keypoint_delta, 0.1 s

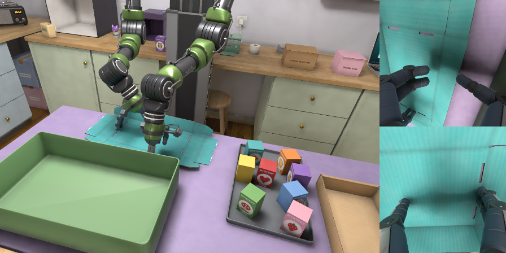R -175 561 780, -1 100 -1, -97 -1 25, 126, tips 0 -75 145, 12 74 146, -12 74 146. L -73 545 641, 7 96 29, -22 30 -93, 46, tips 0 32 130, 12 -31 131, -12 -30 131. Base. Camera 577, 3 57 82, 100 -6 0

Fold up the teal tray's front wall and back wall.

R498513504494499507511501497t500508503i500494502m500493502 L500503500498501495500499503t500500500i500500500m500500500
